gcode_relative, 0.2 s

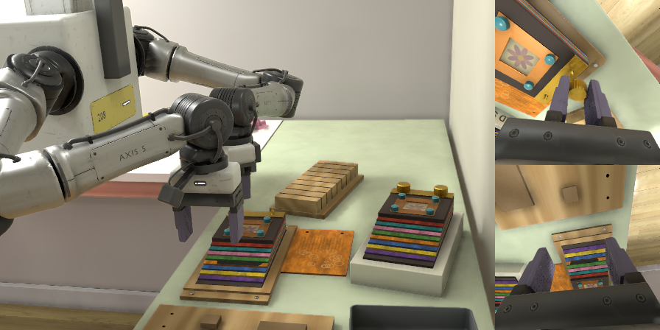R 407 -375 143, 0 0 -100, -100 0 0, 70. L 370 -74 95, 0 0 -100, -53 85 0, 24. Base. Camera 690 -1206 524, -24 92 -30, 97 23 -6

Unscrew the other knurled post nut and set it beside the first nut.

T2 G91 G1 X-0.5 Y13.5 Z-0.8 A0.0 B-0.1 C-23.3 S0.0
